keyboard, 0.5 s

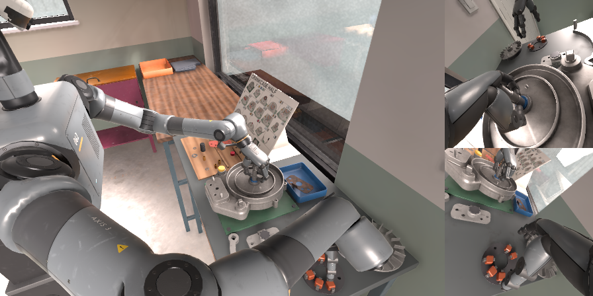R 225 600 351, 1 100 -2, 23 2 97, 96, tips 17 -13 122, 29 106 123, 6 107 125, -13 40 66. L 76 624 670, -4 100 -6, -85 -1 53, 7, tips 18 -30 106, 25 -63 108, 6 -44 75, -13 -40 67. Base. Camera 702, -5 58 82, 100 8 0

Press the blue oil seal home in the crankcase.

R> a4 r1 s1 L> a1 f16 x7 thumb 1 -3 -1 index 0 4 -2 middle 0 0 -3 ring 0 0 -3
